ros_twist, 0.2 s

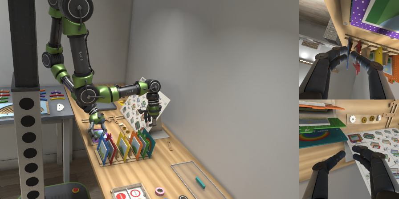R 503 -178 951, 10 40 -91, -9 91 39, 16, tips 0 -17 146, 12 16 146, -12 16 147. L 224 -136 865, -11 -84 -54, 98 1 -21, 6, tips 0 12 145, 12 -12 147, -12 -11 147. Base. Camera -90 -1306 1629, 42 82 -39, 91 -40 12

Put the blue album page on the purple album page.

right_twist: {linear: {x: 0.067, y: -0.029, z: -0.034}, angular: {x: -0.25, y: -0.11, z: 0.69}}
right_gripper: {position: 0.016}
right_thumb: {thumb_x: 0.000, thumb_y: 0.000, thumb_z: 0.000}
right_index: {index_x: 0.000, index_y: 0.000, index_z: 0.000}
right_middle: {middle_x: 0.000, middle_y: 0.000, middle_z: 0.000}
left_twist: {linear: {x: 0.000, y: 0.000, z: 0.000}, angular: {x: 0.00, y: 0.00, z: 0.00}}
left_gripper: {position: 0.007}
left_thumb: {thumb_x: 0.000, thumb_y: 0.000, thumb_z: 0.000}
left_index: {index_x: 0.000, index_y: 0.000, index_z: 0.000}
left_middle: {middle_x: 0.000, middle_y: 0.000, middle_z: 0.000}
cmd_vel: {linear: {x: 0.000, y: 0.000}, angular: {z: 0.00}}
